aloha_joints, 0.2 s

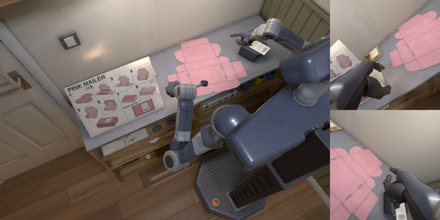R joints 47 66 -65 112 46 -97 45, 493 -183 1030, -2 0 -100, 100 1 -2, 0, tips 31 83 87, 26 138 104, 5 29 80, -8 23 83, -18 32 96. L joints 70 38 -71 128 30 -97 25, 414 234 963, -1 0 -100, -100 1 1, 57, tips 15 -34 124, 21 -106 124, 4 -106 125, -9 -37 58, -18 -29 67. Torso joints 591. Base. Camera -131 515 1961, 44 -17 -88, -42 -91 -4
[1.224, 0.660, -1.246, 2.228, 0.529, -1.696, 0.429, 0.59, 0.015, -0.034, 0.124, 0.021, -0.106, 0.124, 0.004, -0.106, 0.125, -0.009, -0.037, 0.058, -0.018, -0.029, 0.067, 0.820, 1.161, -1.140, 1.950, 0.796, -1.689, 0.793, 0.00, 0.031, 0.083, 0.087, 0.026, 0.138, 0.104, 0.005, 0.029, 0.080, -0.008, 0.023, 0.083, -0.018, 0.032, 0.096, 0.591, 0.000, 0.000, 0.000]

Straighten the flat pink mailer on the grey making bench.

[1.082, 0.691, -1.227, 2.069, 0.515, -1.596, 0.424, 0.59, 0.015, -0.034, 0.124, 0.021, -0.106, 0.124, 0.004, -0.106, 0.125, -0.010, -0.037, 0.058, -0.017, -0.031, 0.063, 0.886, 1.082, -1.197, 1.931, 0.793, -1.639, 0.703, 0.00, 0.028, 0.084, 0.088, 0.027, 0.143, 0.098, 0.005, 0.031, 0.075, -0.008, 0.024, 0.078, -0.014, 0.031, 0.092, 0.591, 0.000, 0.000, 0.000]
